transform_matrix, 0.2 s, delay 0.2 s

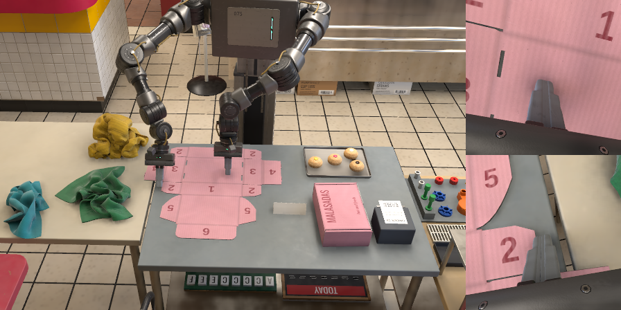R 662 -306 796, 57 4 -82, 8 -100 0, 0. L 553 -50 797, 26 2 -96, 8 -100 0, 0. Camera 2071 165 2092, -78 -10 -62, -13 99 0
right matrix: 0.817 0.078 0.571 0.662 0.065 -0.997 0.042 -0.306 0.573 0.003 -0.820 0.796; gripper: 0.000
left matrix: 0.962 0.077 0.264 0.553 0.074 -0.997 0.020 -0.050 0.264 0.001 -0.964 0.797; gripper: 0.000

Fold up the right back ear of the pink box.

right matrix: 0.822 0.185 0.538 0.665 0.063 -0.970 0.236 -0.300 0.565 -0.160 -0.809 0.818; gripper: 0.005
left matrix: 0.963 0.077 0.259 0.552 0.074 -0.997 0.020 -0.050 0.259 0.000 -0.966 0.788
